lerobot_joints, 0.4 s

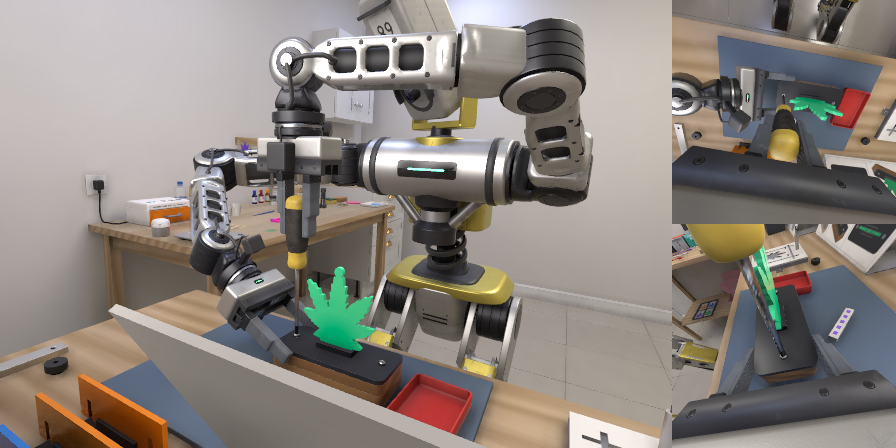R joints 86 48 -112 99 -26 36 -90, 427 -50 44, -4 87 -50, 100 5 0, 76. L joints 116 1 -99 74 118 -90 70, 428 -58 212, -1 1 -100, 2 100 1, 29. Torso joints 294. Base. Camera 839 275 314, -82 -54 -18, -55 83 3
{"right_j1.pos": 86.1, "right_j2.pos": 47.7, "right_j3.pos": -111.6, "right_j4.pos": 99.1, "right_j5.pos": -25.8, "right_j6.pos": 35.5, "right_j7.pos": -89.7, "right_grip.pos": 69, "left_j1.pos": 116.1, "left_j2.pos": 0.8, "left_j3.pos": -99.4, "left_j4.pos": 74.3, "left_j5.pos": 117.7, "left_j6.pos": -89.6, "left_j7.pos": 70.0, "left_grip.pos": 26, "t1.pos": 294.3, "forward.pos": 0.0, "left.pos": 0.0, "turn_left.pos": 0.0}

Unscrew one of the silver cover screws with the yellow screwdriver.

{"right_j1.pos": 85.9, "right_j2.pos": 47.7, "right_j3.pos": -111.4, "right_j4.pos": 99.1, "right_j5.pos": -25.7, "right_j6.pos": 35.6, "right_j7.pos": -89.9, "right_grip.pos": 60, "left_j1.pos": 120.4, "left_j2.pos": 0.2, "left_j3.pos": -105.9, "left_j4.pos": 74.8, "left_j5.pos": 124.1, "left_j6.pos": -84.9, "left_j7.pos": 122.8, "left_grip.pos": 17, "t1.pos": 294.2, "forward.pos": 0.0, "left.pos": 0.0, "turn_left.pos": 0.0}
